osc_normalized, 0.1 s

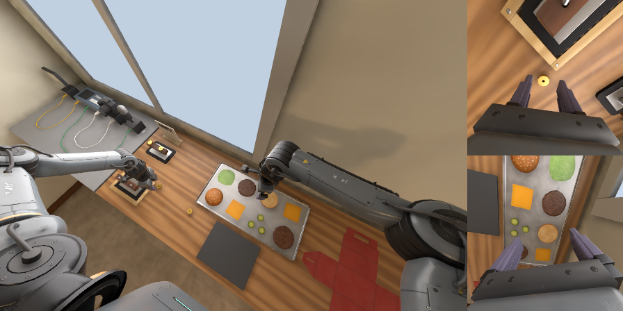R 459 25 249, 3 7 -100, 94 34 5, 94. L 255 562 59, -2 4 -100, 82 57 0, 50. Base. Camera 218 31 909, 42 23 -88, 47 -88 0

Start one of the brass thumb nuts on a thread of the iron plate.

[0.000, 0.000, 0.000, 0.000, 0.000, 0.000, -1.00, 0.009, -0.016, -0.013, -0.015, -0.005, 0.023, -0.06, 0.000, 0.000, 0.000]
